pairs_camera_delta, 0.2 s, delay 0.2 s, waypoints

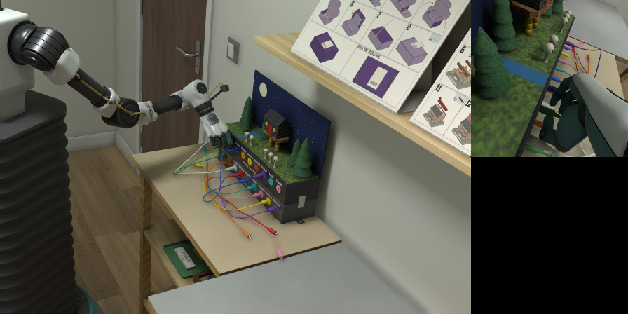R -33 -38 2110, 23 77 59, 46 45 -77, 8, tips 16 31 106, 18 64 108, 6 44 68, -10 42 59, -22 40 54. Base. Camera 1067, 8 -88 -47

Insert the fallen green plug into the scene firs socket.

position x=-8 y=-27 z=-15 rotation rx=+0.2 ry=+0.1 rz=-0.4 grip=+6 thumb thumb_x=+2 thumb_y=-6 thumb_z=+1 index index_x=+0 index_y=+0 index_z=+0 middle middle_x=+0 middle_y=-1 middle_z=+5 ring ring_x=+0 ring_y=-1 ring_z=+5 little little_x=+0 little_y=-1 little_z=+4 | base forward=+0 left=-1 turn_left=+0.0
